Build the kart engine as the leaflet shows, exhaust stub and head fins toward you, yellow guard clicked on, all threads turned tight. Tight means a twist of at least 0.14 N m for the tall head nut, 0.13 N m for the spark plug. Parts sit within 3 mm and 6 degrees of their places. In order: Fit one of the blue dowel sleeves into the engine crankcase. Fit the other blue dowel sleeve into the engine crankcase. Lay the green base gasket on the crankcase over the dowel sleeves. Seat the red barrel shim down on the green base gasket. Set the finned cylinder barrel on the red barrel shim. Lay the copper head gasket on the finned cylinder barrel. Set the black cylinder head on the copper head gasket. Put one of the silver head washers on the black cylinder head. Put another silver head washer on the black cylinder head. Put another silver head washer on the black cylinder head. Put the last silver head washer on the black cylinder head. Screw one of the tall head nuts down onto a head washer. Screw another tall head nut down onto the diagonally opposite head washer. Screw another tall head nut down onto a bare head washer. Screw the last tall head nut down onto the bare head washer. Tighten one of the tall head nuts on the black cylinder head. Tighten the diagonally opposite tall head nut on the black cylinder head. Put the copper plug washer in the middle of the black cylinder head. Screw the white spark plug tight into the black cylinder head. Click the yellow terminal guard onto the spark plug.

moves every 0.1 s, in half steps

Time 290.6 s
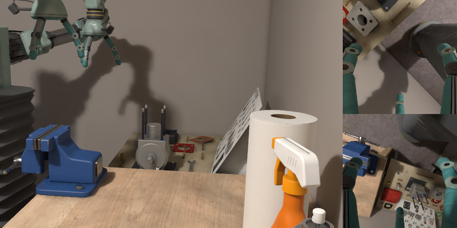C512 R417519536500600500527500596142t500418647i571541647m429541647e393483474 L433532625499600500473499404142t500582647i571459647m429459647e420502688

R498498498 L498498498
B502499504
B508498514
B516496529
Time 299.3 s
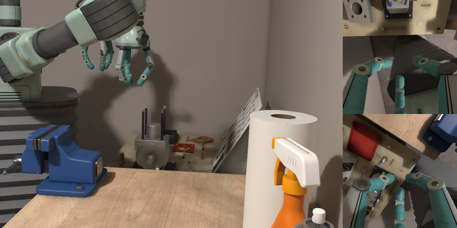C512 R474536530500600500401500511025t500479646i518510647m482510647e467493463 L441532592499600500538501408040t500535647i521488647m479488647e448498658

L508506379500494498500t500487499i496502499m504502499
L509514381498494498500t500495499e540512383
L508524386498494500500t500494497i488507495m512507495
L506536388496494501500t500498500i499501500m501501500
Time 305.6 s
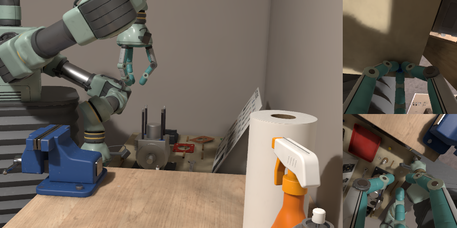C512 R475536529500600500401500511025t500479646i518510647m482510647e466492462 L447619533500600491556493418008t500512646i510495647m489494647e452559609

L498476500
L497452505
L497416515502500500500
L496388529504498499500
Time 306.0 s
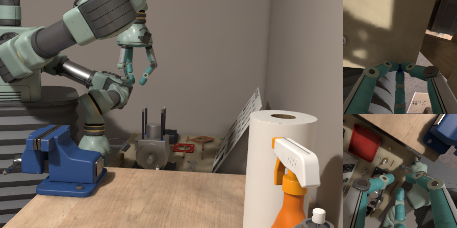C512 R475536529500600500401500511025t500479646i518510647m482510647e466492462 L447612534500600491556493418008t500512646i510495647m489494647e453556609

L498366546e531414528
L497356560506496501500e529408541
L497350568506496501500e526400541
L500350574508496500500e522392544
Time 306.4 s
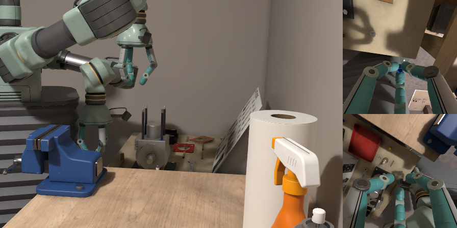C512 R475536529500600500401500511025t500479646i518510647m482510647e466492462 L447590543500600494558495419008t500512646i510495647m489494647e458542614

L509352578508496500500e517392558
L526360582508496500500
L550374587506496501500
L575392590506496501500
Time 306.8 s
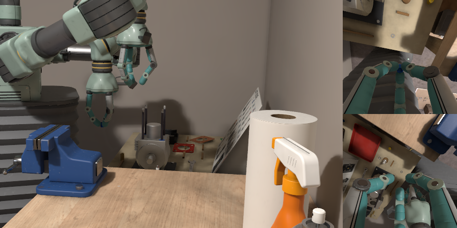C512 R475536529500600500401500511025t500479646i518510647m482510647e466492462 L451569556500600498559498420008t500512646i510495647m489494647e460525624

L600416591504496501500
L618436589504496501500
L632456586502496500500e484452569
L638472580502496500500m507505496e486464550
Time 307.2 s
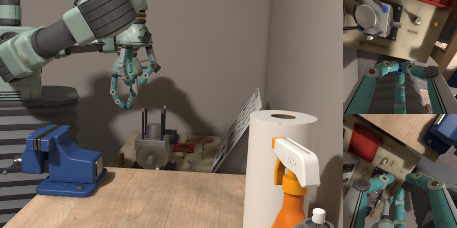C512 R475536529500600500401500511025t500479646i518510647m482510647e466492462 L470559569499600499561500421008t500512646i510495647m489494647e458513636

L637484574502496498500e489478535
L630494568502496498500
L606498554502496498500
L581500542
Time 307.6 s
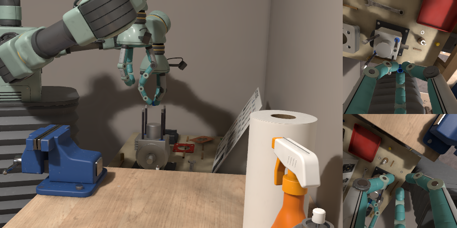C512 R475536529500600500401500511025t500479646i518510647m482510647e466492462 L489559579499600500563500422008t500512646i509495647m488495646e457509641

L546500525
L521500514
L505498505
hold
hold
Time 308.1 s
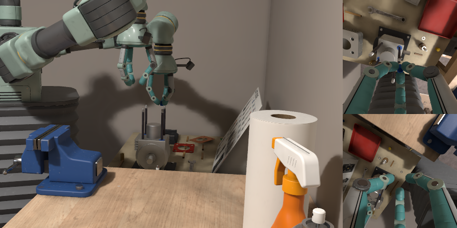C512 R475536529500600500401500511025t500479646i518510647m482510647e466492462 L494559582500600500563500422008t500512646i509495647m488495646e457509641

hold
L498508502
L499520504
L499530504
L497536505
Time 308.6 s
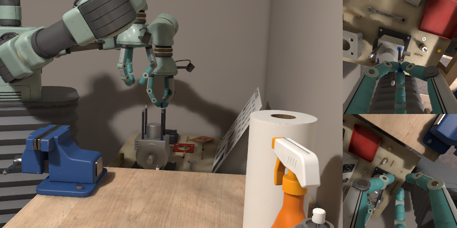C512 R475536529500600500401500511025t500479646i518510647m482510647e466492462 L494561582500600500563500422008t500512646i509495647m488495646e457510641

L497550503
L497566503
L496582501
L496590501i494504496m507503497
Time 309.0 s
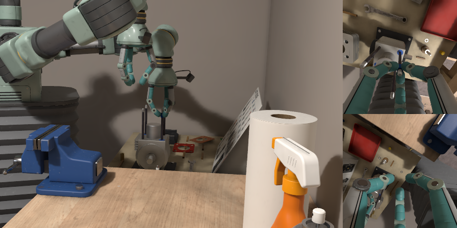C512 R475536529500600500401500511025t500479646i518510647m482510647e466492462 L494571582500600500563500422008t500512646i510495647m489495646e457516642

L496590501e500572502
L496584501
L496566501
L496546501
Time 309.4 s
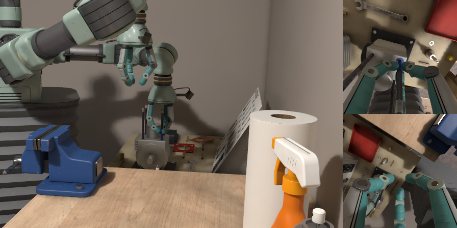C512 R475536529500600500401500511025t500479646i518510647m482510647e466493462 L494584582500600500563500422008t500512646i510495647m489494646e457527642

L496526501
hold
hold
hold
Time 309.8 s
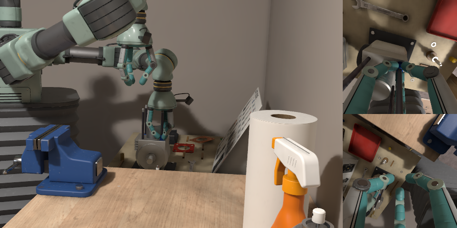C512 R475536529500600500401500511025t500479646i518510647m482510647e466493462 L494588582500600500563500422008t500512646i511495647m489494646e457529642

hold
Lt500496498i494503497m504503497
Lt500499499i498501499m501501499
Lt500501500i501500500m499500500
Lt500502500i502499500m498499500
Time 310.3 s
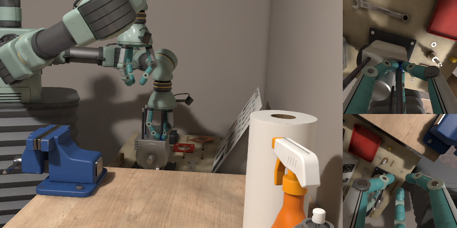C512 R475536529500600500401500511025t500479646i518510647m482510647e466493462 L494588582500600500563500422010t500513646i512494647m489494646e457529642

Lt500503500i503498500m497498500
Lt500504500i503498500m496498500
L498498502t500504500i504497500m496498500
Lt500503500
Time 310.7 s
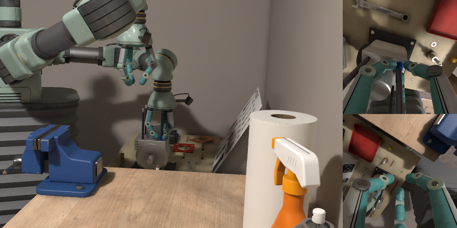C512 R475536529500600500401500511025t500479646i518510647m482510647e466493462 L494588582500600500563500422018t500517646i515492647m485492646e457529642

Lt500502500
Lm499499500
hold
hold
L498478500
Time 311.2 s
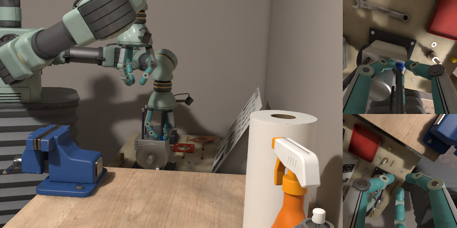C512 R475536529500600500401500511025t500479646i518510647m482510647e466493462 L494588582500600500563500422022t500519646i517491647m483491646e457529642

L498458500
L498428500
L496408501
L496392501
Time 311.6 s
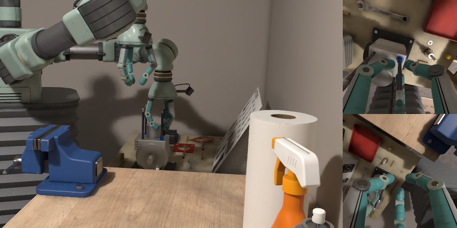C512 R475536529500600500401500511025t500479646i518510647m482510647e466493462 L494578582500600500563500422022t500519646i517491647m483491646e457523642

L496386501
L496384501
L496382501
L496382501e491424486
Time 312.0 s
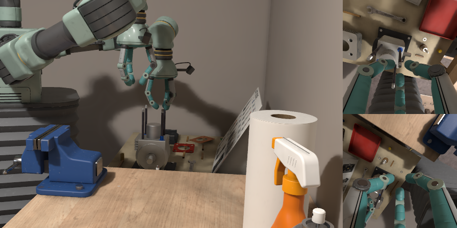C512 R475536529500600500401500511025t500479646i518510647m482510647e466493462 L494560582500600500563500422022t500519646i517491647m483491646e457511641

L496382501e490428482
L496384501e487426478
L497390503
L496404501
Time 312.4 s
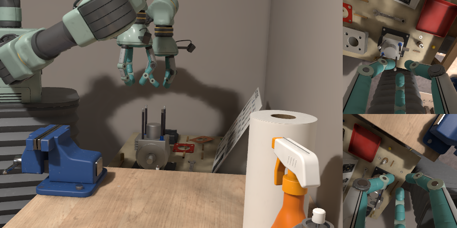C512 R475536529500600500401500511025t500479646i518510647m482510647e466493462 L494543582500600500563500422022t500519646i517491647m483491646e454499639

L497424503
L497450503
hold
hold
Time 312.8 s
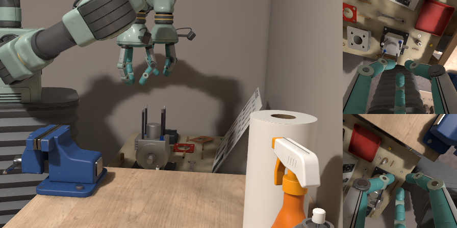C512 R475536529500600500401500511025t500479646i518510647m482510647e466493462 L494535582500600500563500422022t500519646i517491647m483491646e452491637

L498496500
hold
hold
B503504500
B510513502
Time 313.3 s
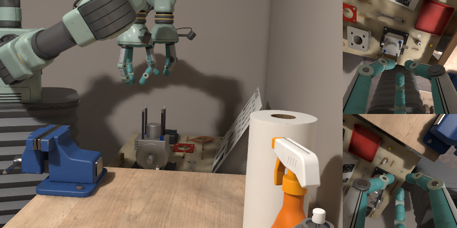C512 R475536529500600500401500511025t500479646i518510647m482510647e466493463 L494535582500600500563500422022t500519646i517491647m483491646e453491637

B520527503
B528537505
B532542505
B529539505
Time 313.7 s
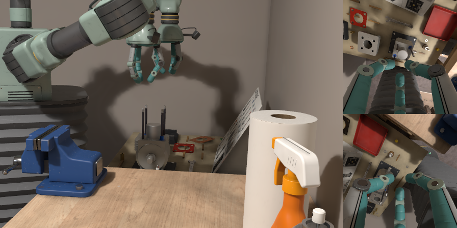C512 R482536546500600500400500510025t500479646i518510647m482510647e474493480 L500535600500600500564500423022t500519646i517491647m483491646e457492654

B522529504
B510514502
hold
hold
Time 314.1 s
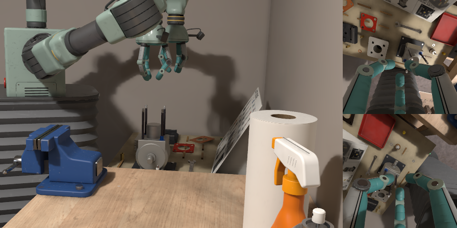C512 R485536557500600499400500509025t500479646i518510647m482510647e476493488 L503535610500600499565500424022t500519646i517491647m483491646e460491662

hold
hold
hold
hold
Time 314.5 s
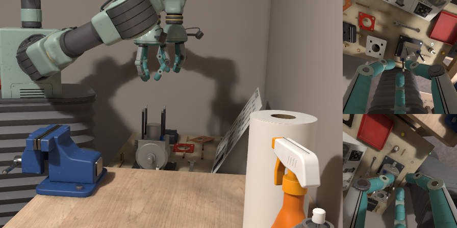C512 R485536555500600500400500509025t500479646i518510647m482510647e477493488 L503535608500600500564500423022t500519646i517491647m483491646e460491662

hold
hold
hold
hold
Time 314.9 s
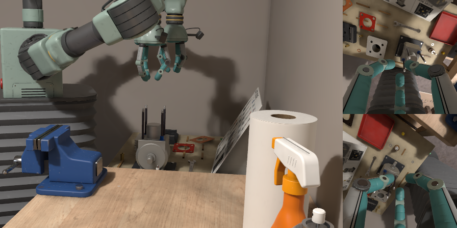C512 R485536555500600500400500509025t500479646i518510647m482510647e477493488 L503535608500600500564500423022t500519646i517491647m483491646e460491662

hold
hold
hold
R496502501 L496502501
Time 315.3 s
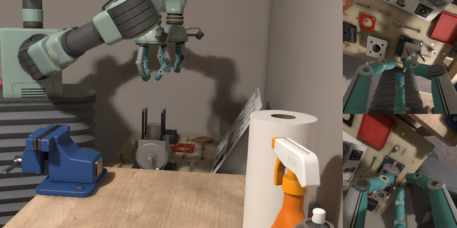C512 R485536555500600500400500509025t500479646i518510647m482510647e477493488 L503535609500600500564500424022t500519646i517491647m483491646e460491662

R496514499e500518500 L496514499e501518496
R496532499e500536500 L496532499e501536496
R496546501e500552502 L496548501e501552496
R498550502e502556502 L497550503e501556496
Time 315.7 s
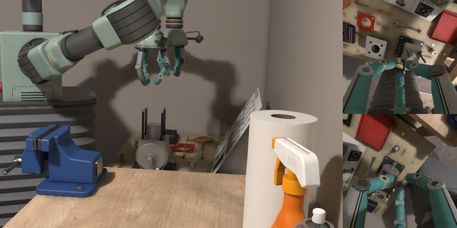C512 R485540555500600500400500509025t500479646i518510647m482510647e477497488 L503539608500600500564500423022t500519646i517491647m483491646e460495662

R498540502e502546502 L497540503e501546496
hold
hold
hold
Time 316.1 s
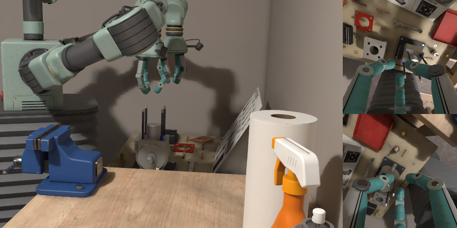C512 R485545555500600500400500509025t500479646i518510647m482510647e477503488 L503545609500600500564500423022t500519646i517491647m483491646e460501662

hold
hold
R513512495500494500500 L490492519
R532526487500486500500 L481484537
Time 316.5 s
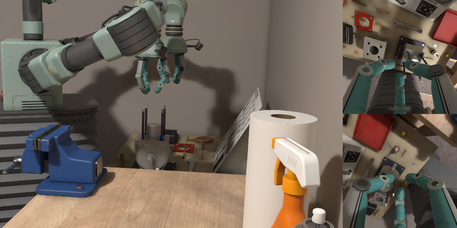C512 R485545555500600500400500508025t500479646i518510647m482510647e477503488 L503544609500600500564500423022t500519646i517491647m483491646e460501663

R558546477498474500500 L465472565
R579564468498464500500 L454464588
R598578460498456500500 L442458609
R611588453498452500500 L437458622
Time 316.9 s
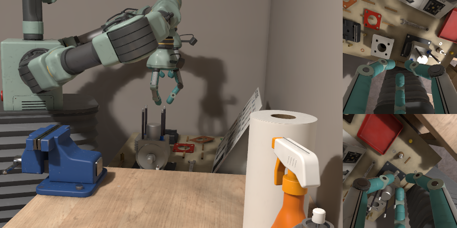C512 R496554551499600499400499492025t500479646i518510647m482510647e477508485 L497540620500600500564500423022t500519646i517491647m483491646e455498674

R616594450498450500500 L435468625
R620596449498448500500 L438478616e440498601
R619596447498448500500 L448492598
R622596449498448498500 L461498574
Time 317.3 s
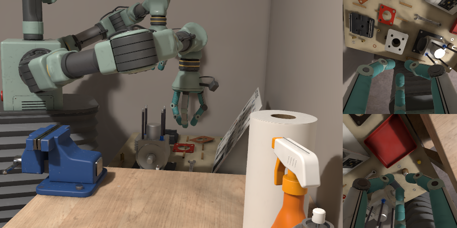C512 R515569543498600499406498466025t500479646i518510647m482510647e478514484 L488536638501600500564499424022t500519646i517491647m483491646e445496691

R619596447496448499500 L475502546
R620596449496448499500
R620596449496446499500
R620596449498446498500
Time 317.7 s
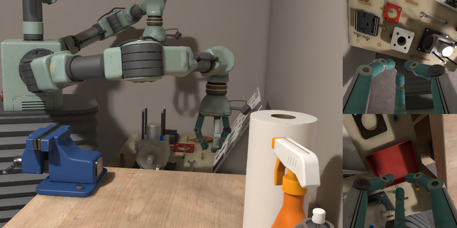C512 R534585535498600496419496441025t500479646i518510647m482510647e483520489 L485536644500600500564500423022t500519646i517491647m483491646e442497696

R620594451498446498500
R618594451497448497500
R611592455497450497500
R598590462497452497500
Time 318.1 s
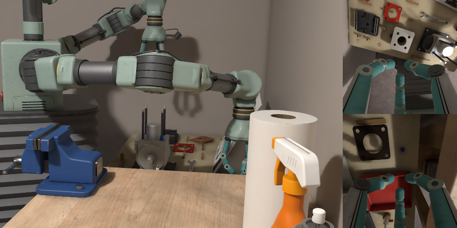C512 R553600527499600495439495421025t500479646i518510647m482510647e490528500 L485536644500600500564500423022t500519646i517491647m483491646e442497696

R572580472500460498500
R544566484500468498500
R521542493
hold
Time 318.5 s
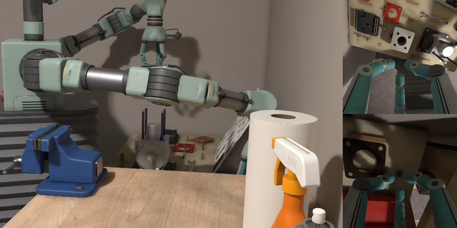C512 R563612522500600494455495411025t500479646i518510647m482510647e495537510 L485537644500600500564500423022t500519646i517491647m483491646e442497696

R500504502500496498500
hold
hold
hold
hold
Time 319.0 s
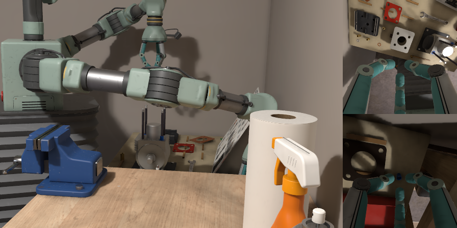C512 R563613523501600494456495410025t500479646i518510647m482510647e495538511 L485536644500600500564500423022t500519646i517491647m483491646e442497696

hold
R494494501 L496498501
hold
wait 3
R494508499
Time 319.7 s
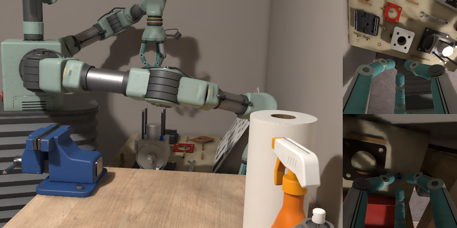C512 R563613523501600494456495410025t500479646i518510647m482510647e495537510 L485536644500600500564500423022t500519646i517491647m483491646e442497696

R492520500
R492530500
R492530502
R494524501
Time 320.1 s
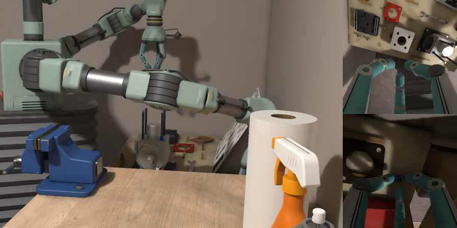C512 R563617522501600494456495410025t500479646i518510647m482510647e495540510 L485536644500600500564500423022t500519646i517491647m483491646e442497696

R496518501
R496512501
L496498501
hold
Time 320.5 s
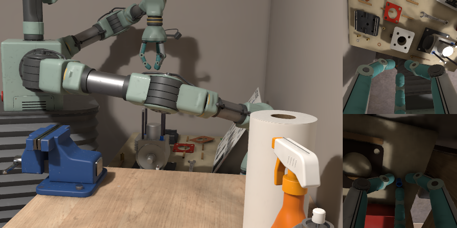C512 R563620522501600494456495410025t500479646i518510647m482510647e495542511 L485536644500600500564500423022t500519646i517491647m483491646e442497696

hold
Rt500503501i496498500m504498500
Rt500504501i495497500m505497500
Rt500504500
Rt500506500i495497500m505497500
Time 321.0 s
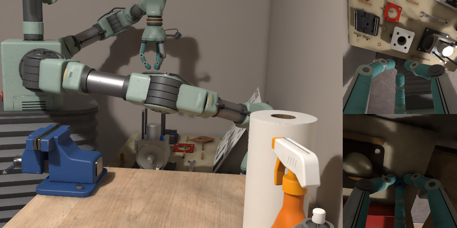C512 R563620523501600494456495410017t500483647i514508647m486508647e495542511 L485536644500600500564500423022t500519646i517491647m483491646e442497696

Rt500505500i495497500m505497500
Rt500505500i495497500m505497500
Ri495497500
Rt500503498i495497497m505497497
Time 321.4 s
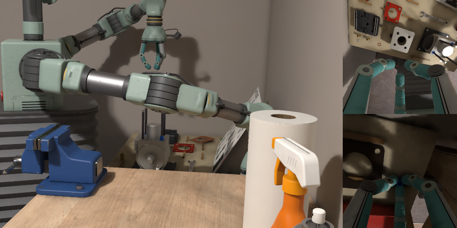C512 R563619522501600494456495410009t500487647i511506648m489506648e495542511 L485536644500600500564500423022t500519646i517491647m483491646e442497696

Rt500506497i492495495m508496495
hold
Ri493496495
Rm507496496
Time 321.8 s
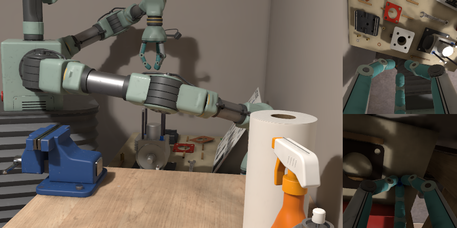C512 R563620522501600494456495410008t500488647i510505647m490506647e495542511 L485537644500600500564500423022t500519646i517491647m483491646e442497696

hold
hold
R494478501 Lt500509500i507495499m493496500
R493456504 Lt500517500i514491499m485491500
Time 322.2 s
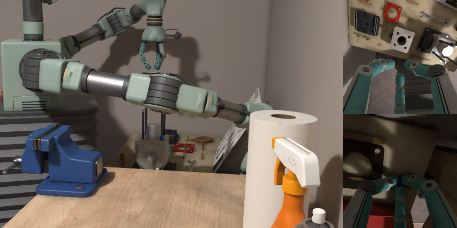C512 R562619522501600494456495410008t500487647i510505646m490506647e495542511 L485537644500600500564500423026t500521646i518490647m482490646e442497696

R481424514502494498500 Lt500524500i520488500m479488500
R466402530502486500500 Lt500526500i523487500m477486500
R445390549502476500500 Lt500524500i522487500m478487500
R428386563502470502500
